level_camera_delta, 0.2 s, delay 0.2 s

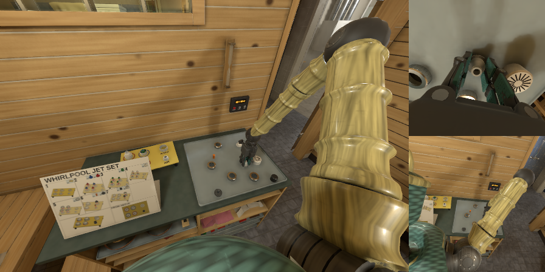R 272 717 588, -1 100 0, 96 1 28, 31. Base. Head -22 40. Camera 753, 0 64 77, 100 0 0

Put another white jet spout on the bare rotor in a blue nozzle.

R500490500500500500469 E501500
